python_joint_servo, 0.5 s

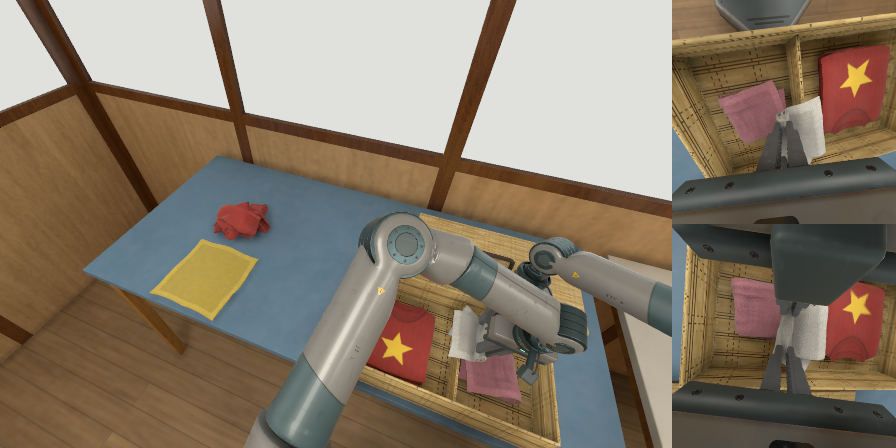R joints 114 24 -117 88 -52 74 52, 615 -88 898, -17 17 -97, 1 98 17, 9. L joints 121 -4 -113 97 110 -75 91, 534 -89 897, 18 18 -97, -1 98 18, 10. Torso joints 553. Base. Camera 115 144 1658, 64 26 -72, 38 -92 1
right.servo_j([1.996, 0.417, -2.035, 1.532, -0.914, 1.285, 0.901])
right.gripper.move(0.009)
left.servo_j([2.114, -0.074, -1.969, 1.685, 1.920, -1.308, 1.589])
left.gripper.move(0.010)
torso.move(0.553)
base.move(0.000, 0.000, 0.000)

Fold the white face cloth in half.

right.servo_j([2.087, 0.372, -2.013, 1.536, -0.867, 1.374, 0.966])
right.gripper.move(0.005)
left.servo_j([2.197, 0.017, -1.901, 1.762, 1.986, -1.314, 1.583])
left.gripper.move(0.005)
